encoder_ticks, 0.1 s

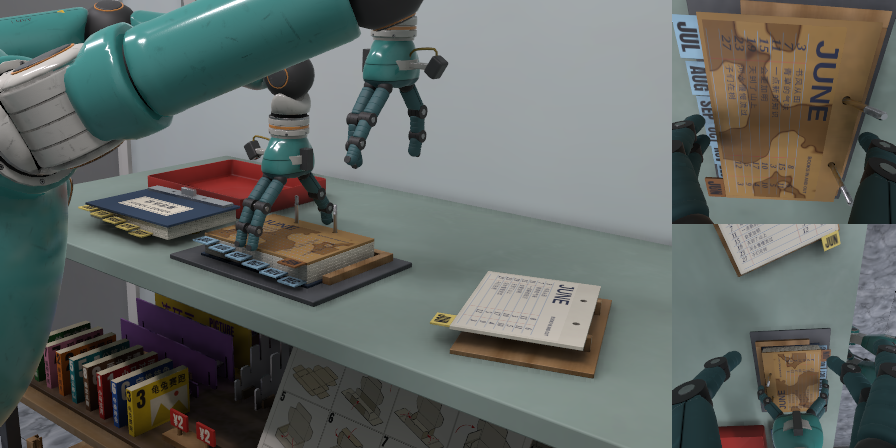R joints 132 82 -97 96 -67 91 39, 506 -300 194, 0 0 -100, -100 -1 0, 115, tips 0 -57 146, 12 96 135, -12 56 147. L joints 124 16 -90 67 -74 79 76, 488 -126 49, -1 1 -100, 100 2 -1, 126, tips 0 88 137, 12 -88 138, -12 -87 138. Torso joints 415. Base. Camera -365 -964 406, 72 63 -28, 66 -75 1
3553,2980,942,3142,1282,3081,2490,115,0,-57,146,12,96,135,-12,56,147,3457,2234,1019,2812,1208,2949,2907,126,0,88,137,12,-88,138,-12,-87,138,415,0,0,2048

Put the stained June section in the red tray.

3553,2980,942,3142,1283,3081,2490,115,0,-56,146,12,95,135,-12,56,147,3448,2231,1014,2813,1201,2940,2909,126,0,80,142,12,-81,142,-12,-81,142,415,0,0,2048
